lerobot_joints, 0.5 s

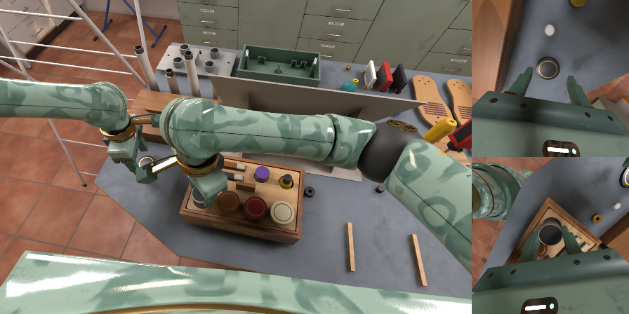R joints 67 -2 -84 101 106 -120 6, 305 97 119, -6 7 -100, 73 69 0, 43. L joints 92 55 -120 107 97 -70 -6, 414 296 39, -2 0 -100, -99 -15 2, 67. Torso joints 351. Base. Head 6 59. Camera 129 7 572, 51 5 -86, 10 -100 0
{"right_j1.pos": 67.2, "right_j2.pos": -1.8, "right_j3.pos": -83.8, "right_j4.pos": 100.7, "right_j5.pos": 106.2, "right_j6.pos": -119.9, "right_j7.pos": 6.0, "right_grip.pos": 39, "left_j1.pos": 91.9, "left_j2.pos": 54.8, "left_j3.pos": -119.8, "left_j4.pos": 106.6, "left_j5.pos": 96.9, "left_j6.pos": -70.0, "left_j7.pos": -6.2, "left_grip.pos": 61, "t1.pos": 351.3, "forward.pos": 0.0, "left.pos": 0.0, "turn_left.pos": 0.0, "pan.pos": 5.6, "tilt.pos": 59.0}

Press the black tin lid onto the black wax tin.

{"right_j1.pos": 65.5, "right_j2.pos": -1.8, "right_j3.pos": -84.0, "right_j4.pos": 99.8, "right_j5.pos": 104.0, "right_j6.pos": -119.0, "right_j7.pos": 3.7, "right_grip.pos": 34, "left_j1.pos": 92.0, "left_j2.pos": 54.8, "left_j3.pos": -119.8, "left_j4.pos": 106.6, "left_j5.pos": 96.9, "left_j6.pos": -70.0, "left_j7.pos": -6.2, "left_grip.pos": 61, "t1.pos": 351.3, "forward.pos": 0.0, "left.pos": 0.1, "turn_left.pos": 0.0, "pan.pos": 5.6, "tilt.pos": 59.0}
